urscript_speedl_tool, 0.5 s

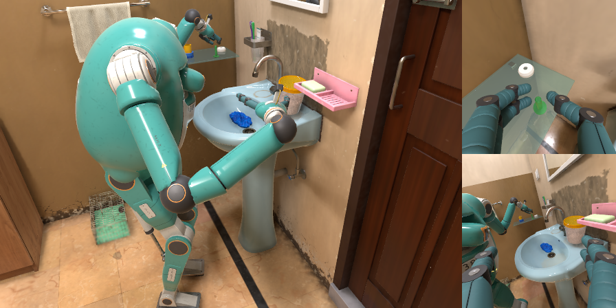R 86 411 981, -12 7 99, 97 21 10, 126, tips 0 -75 146, 12 74 147, -12 74 147. L -97 423 1799, 38 63 68, 82 11 -56, 22, tips 0 20 145, 12 -20 146, -12 -19 147. Base. Camera 1434, -2 53 85, 100 4 0

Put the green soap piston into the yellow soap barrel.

speedl(in_tool([0.000, 0.000, 0.000, 0.00, 0.00, 0.00]), a=5) # right
rq_move(0) # right
set_thumb([0.000, 0.000, 0.000]) # right
set_index([0.000, 0.000, 0.000]) # right
set_middle([0.000, 0.000, 0.000]) # right
speedl(in_tool([0.008, 0.000, -0.003, -0.05, -0.69, 0.03]), a=5) # left
rq_move(241) # left
set_thumb([0.000, 0.001, 0.002]) # left
set_index([0.000, 0.001, 0.000]) # left
set_middle([0.000, -0.001, 0.000]) # left
set_base([0.000, 0.000, 0.000])
